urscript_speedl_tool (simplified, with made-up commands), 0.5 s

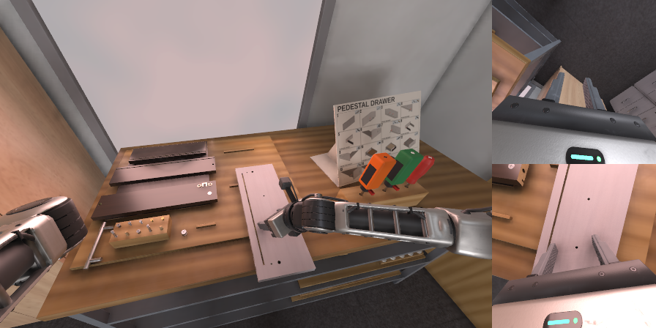R 76 495 317, -33 81 48, 81 -2 58, 66. L -551 457 -6, 0 100 0, -76 0 -65, 37. Base. Camera 541, 0 66 75, 100 0 0

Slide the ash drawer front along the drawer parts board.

right: speedl(in_tool([-0.005, -0.011, -0.016, 0.00, 0.00, 0.00]), a=5)
right: rq_move(102)
left: speedl(in_tool([0.000, 0.000, 0.000, 0.00, 0.00, 0.00]), a=5)
left: rq_move(170)
set_base([0.000, 0.000, 0.000])
